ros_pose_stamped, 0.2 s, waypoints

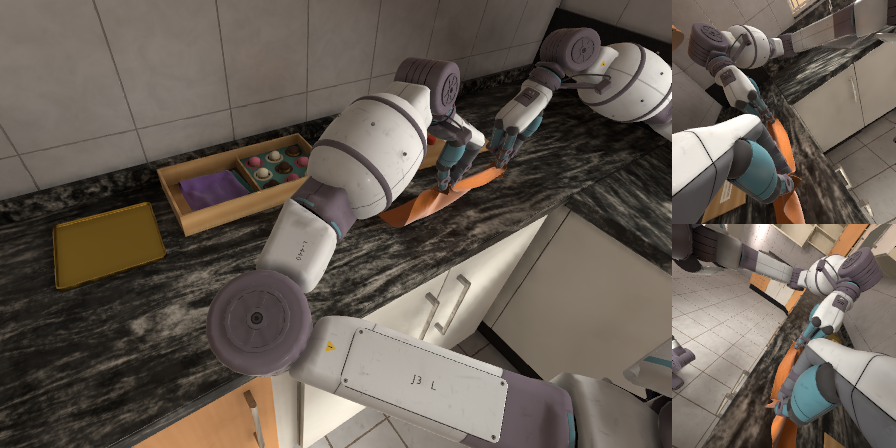R 635 -88 186, 0 0 -100, -10 100 0, 0, tips 21 46 154, 25 65 155, 9 55 79. L 622 82 185, 1 0 -100, -9 100 0, 0, tips 21 -45 154, 26 -64 155, 9 -56 79. Base. Camera 181 621 662, 61 -38 -70, -46 -88 7
right_pose: {position: {x: 0.6354, y: -0.0877, z: 0.1865}, orientation: {x: 0.049, y: -0.999, z: -0.001, w: 0.001}}
right_gripper: {position: 0.0000}
right_thumb: {thumb_x: 0.0207, thumb_y: 0.0460, thumb_z: 0.1541}
right_index: {index_x: 0.0250, index_y: 0.0649, index_z: 0.1552}
right_middle: {middle_x: 0.0086, middle_y: 0.0554, middle_z: 0.0786}
left_pose: {position: {x: 0.6224, y: 0.0824, z: 0.1852}, orientation: {x: -0.048, y: 0.999, z: -0.002, w: 0.005}}
left_gripper: {position: 0.0000}
left_thumb: {thumb_x: 0.0210, thumb_y: -0.0455, thumb_z: 0.1535}
left_index: {index_x: 0.0260, index_y: -0.0640, index_z: 0.1549}
left_middle: {middle_x: 0.0089, middle_y: -0.0562, middle_z: 0.0787}
base: {forward: 0.0000, left: 0.0000, turn_left: 0.000}

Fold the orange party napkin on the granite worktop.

right_pose: {position: {x: 0.6320, y: -0.0887, z: 0.2205}, orientation: {x: 0.048, y: -0.999, z: -0.001, w: 0.001}}
right_thumb: {thumb_x: 0.0232, thumb_y: 0.0689, thumb_z: 0.1462}
right_index: {index_x: 0.0284, index_y: 0.0447, index_z: 0.1475}
right_middle: {middle_x: 0.0086, middle_y: 0.0552, middle_z: 0.0788}
left_pose: {position: {x: 0.6181, y: 0.0820, z: 0.2182}, orientation: {x: -0.047, y: 0.999, z: -0.001, w: 0.005}}
left_thumb: {thumb_x: 0.0233, thumb_y: -0.0652, thumb_z: 0.1468}
left_index: {index_x: 0.0278, index_y: -0.0462, index_z: 0.1480}
left_middle: {middle_x: 0.0089, middle_y: -0.0563, middle_z: 0.0787}
base: {forward: 0.0000, left: 0.0001, turn_left: 0.000}
